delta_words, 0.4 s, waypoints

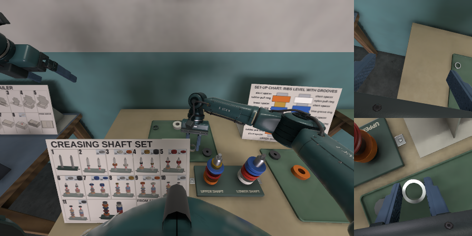R 68 451 317, -7 91 -41, -98 1 18, 34. L -409 164 388, 0 79 61, 100 0 0, 110. Base. Head 0 41. Camera 1362, 0 66 75, 100 0 0

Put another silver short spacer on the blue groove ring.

R right 83 up 106 near 48 cw 20 close 10 L right 0
